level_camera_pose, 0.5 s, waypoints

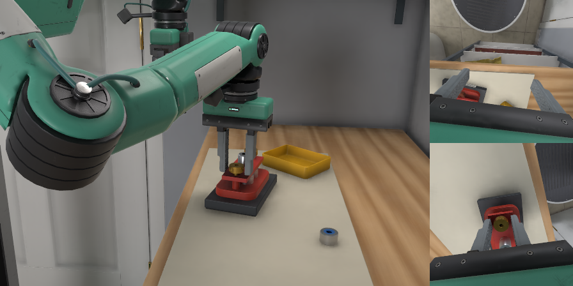R 40 297 775, 0 100 0, -95 0 32, 34. L -89 201 973, 0 100 0, 23 0 97, 110. Camera 382, 0 31 95, 100 -1 0
R510574444500600500405500532034 L478550493500600500523500597110

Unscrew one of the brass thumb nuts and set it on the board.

R510574444500600500405500532000
